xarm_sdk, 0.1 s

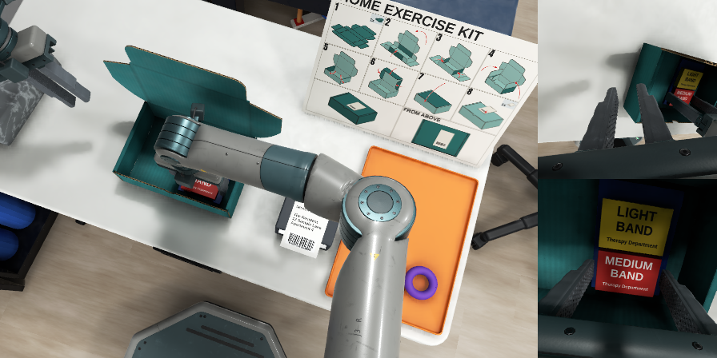R 525 134 766, 0 0 -100, 0 -100 0, 90. L 578 403 901, 0 -42 -91, 42 -82 38, 26. Base. Camera 317 -93 1767, 25 9 -96, 33 -94 0
right.set_servo_cartesian([524.5, 133.8, 766.3, 179.9, 0.1, 0.0])
right.set_gripper_position(597)
left.set_servo_cartesian([577.9, 402.6, 900.5, 157.1, 10.3, 22.9])
left.set_gripper_position(176)
base.move(0.0, 0.0, 0.0)

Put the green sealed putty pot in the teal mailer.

right.set_servo_cartesian([524.6, 134.3, 789.2, 179.9, 0.1, 0.0])
left.set_servo_cartesian([578.0, 402.6, 900.5, 157.1, 10.3, 22.9])
base.move(0.0, 0.1, 0.0)
